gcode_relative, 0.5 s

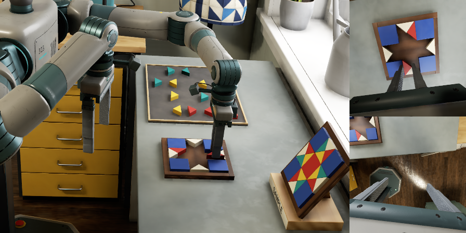R 380 -352 227, 0 0 -100, 0 -100 0, 128. L 666 -53 45, 0 0 -100, -22 98 0, 27. Camera 706 -1547 967, -10 87 -48, 98 16 8

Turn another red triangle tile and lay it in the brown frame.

T2 G91 G1 X5.2 Y-1.3 Z-4.7 A0.0 B0.0 C0.0 S21.5
